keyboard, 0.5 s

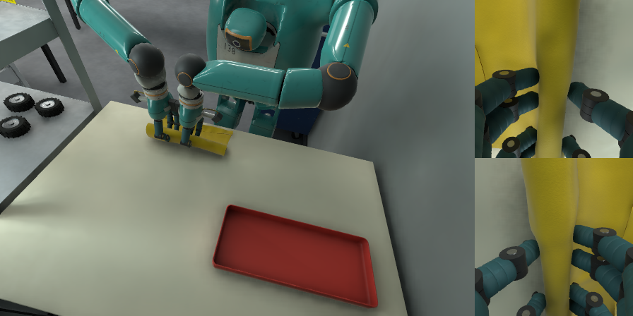R -150 508 495, 8 100 5, 23 -7 97, 23, tips 0 -20 144, 12 21 147, -12 20 147. L -83 509 479, -5 100 7, -23 6 -97, 22, tips 0 20 144, 12 -19 146, -12 -19 146. Base. Camera 552, 9 77 63, 99 -11 0

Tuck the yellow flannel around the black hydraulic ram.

R> a3 r16 s11 x22 thumb 0 -9 6 index 0 6 4 middle 0 6 3 L> a3 r16 s12 x22 thumb 0 10 7 index 0 -6 5 middle 0 -6 5
